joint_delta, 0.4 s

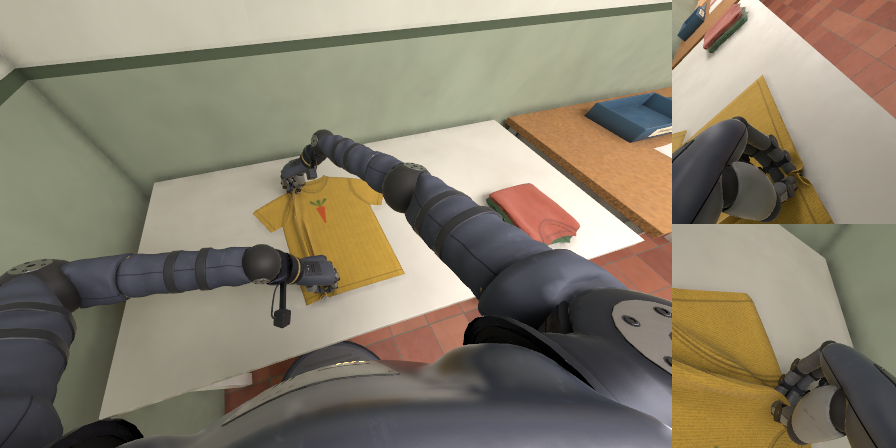R joints 69 2 -77 27 102 -53 -59, 682 -3 14, 1 1 -100, 34 94 1, 0, tips 16 44 122, 21 59 125, 4 59 124, -12 57 122, -28 58 109. L joints 63 32 -100 121 52 -45 9, 315 -27 15, 0 -1 -100, -5 100 -1, 0, tips 16 -44 121, 21 -59 125, 4 -58 124, -12 -55 122, -28 -57 109. Torso joints 698. Base. Head -13 55. Camera 118 -16 598, 55 -13 -82, -23 -97 0

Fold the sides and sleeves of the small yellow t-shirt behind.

R499499499498498499501499t503525487i500484494m500494497r500499499l500500500 L501500499500502497500501t503476488i499518493m500506498r500501500l500501500 B500500500
